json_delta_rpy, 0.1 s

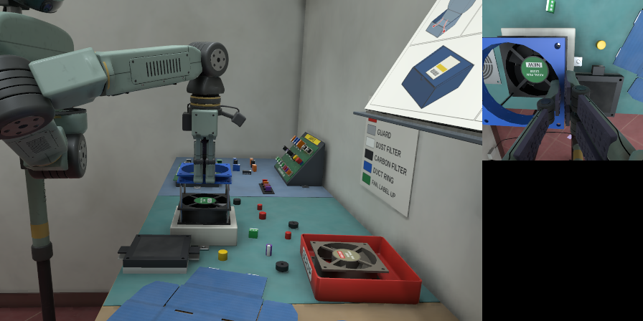R 568 -77 162, 0 7 -100, 1 -100 -7, 3. Base. Camera 592 -880 366, 7 98 -21, 100 -6 3

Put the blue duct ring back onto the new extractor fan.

{"arm": {"position": {"x": -0.2, "y": -0.3, "z": -2.0}, "grip": 0.00}}
